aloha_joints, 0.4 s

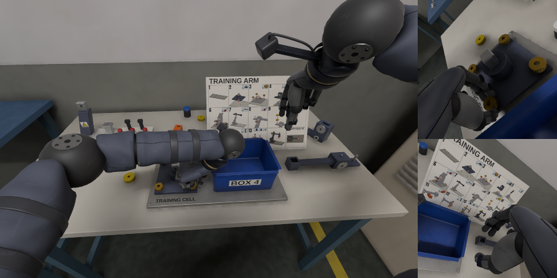R joints 132 65 -98 127 85 -101 83, 431 -281 291, 0 0 -100, 90 -43 0, 38, tips 15 20 124, 23 73 125, 6 73 125, -10 40 66, -21 39 59. L joints 89 -8 -100 79 77 -114 157, 479 -48 43, 0 0 -100, -31 -95 0, 20, tips 15 -29 124, 24 -63 126, 6 -64 125, -10 -40 63, -21 -39 57. Torso joints 560. Base. Head -13 40. Camera 133 -20 521, 74 -17 -64, -23 -97 0
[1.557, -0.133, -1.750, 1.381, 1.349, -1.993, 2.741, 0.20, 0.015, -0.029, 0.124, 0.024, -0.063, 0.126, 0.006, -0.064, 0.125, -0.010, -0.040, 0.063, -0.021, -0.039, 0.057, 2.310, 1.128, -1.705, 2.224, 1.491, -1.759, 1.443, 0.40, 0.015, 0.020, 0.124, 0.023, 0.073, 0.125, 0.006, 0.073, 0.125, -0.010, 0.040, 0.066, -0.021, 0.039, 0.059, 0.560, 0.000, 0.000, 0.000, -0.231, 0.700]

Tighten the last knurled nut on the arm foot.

[1.566, 0.030, -1.760, 1.721, 1.039, -1.798, 2.244, 0.05, 0.016, -0.041, 0.121, 0.023, -0.055, 0.123, 0.006, -0.059, 0.123, -0.010, -0.040, 0.059, -0.021, -0.040, 0.054, 2.307, 1.128, -1.704, 2.225, 1.490, -1.759, 1.443, 0.40, 0.015, 0.020, 0.124, 0.023, 0.074, 0.125, 0.006, 0.073, 0.125, -0.010, 0.040, 0.066, -0.022, 0.040, 0.059, 0.561, 0.000, 0.000, 0.000, -0.231, 0.700]
